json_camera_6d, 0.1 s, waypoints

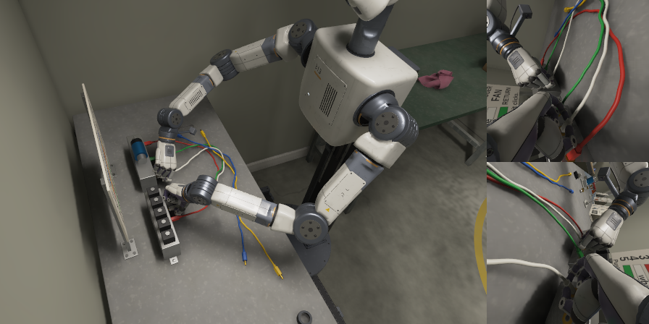R -307 55 1217, -52 68 51, 41 72 -56, 3, tips 18 34 106, 19 58 108, 7 45 62, -11 44 55, -22 42 51. L -243 162 1132, -49 75 45, 42 66 -63, 3, tips 18 -34 107, 19 -58 108, 6 -45 63, -10 -44 56, -22 -42 51. Base. Camera 1026, 9 -64 -76
{"right": {"position": [-0.307, 0.055, 1.217], "rotation": [0.753, 0.080, 0.654, 0.406, 0.725, -0.556], "gripper": 0.003, "thumb": [0.018, 0.034, 0.106], "index": [0.019, 0.058, 0.108], "middle": [0.007, 0.045, 0.062], "ring": [-0.011, 0.044, 0.055], "little": [-0.022, 0.042, 0.051]}, "left": {"position": [-0.243, 0.162, 1.132], "rotation": [0.763, 0.115, 0.636, 0.423, 0.656, -0.626], "gripper": 0.003, "thumb": [0.018, -0.034, 0.107], "index": [0.019, -0.058, 0.108], "middle": [0.006, -0.045, 0.063], "ring": [-0.010, -0.044, 0.056], "little": [-0.022, -0.042, 0.051]}, "base": [0.000, 0.000, 0.000]}

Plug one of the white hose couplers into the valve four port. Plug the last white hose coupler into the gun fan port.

{"right": {"position": [-0.308, 0.055, 1.217], "rotation": [0.756, 0.079, 0.650, 0.407, 0.722, -0.560], "gripper": 0.008, "thumb": [0.018, 0.030, 0.108], "index": [0.018, 0.062, 0.108], "middle": [0.007, 0.045, 0.062], "ring": [-0.011, 0.044, 0.055], "little": [-0.022, 0.042, 0.050]}, "left": {"position": [-0.246, 0.163, 1.132], "rotation": [0.761, 0.113, 0.638, 0.427, 0.654, -0.625], "gripper": 0.009, "thumb": [0.018, -0.030, 0.107], "index": [0.019, -0.062, 0.108], "middle": [0.006, -0.045, 0.063], "ring": [-0.010, -0.043, 0.055], "little": [-0.022, -0.042, 0.050]}, "base": [0.000, 0.000, 0.001]}
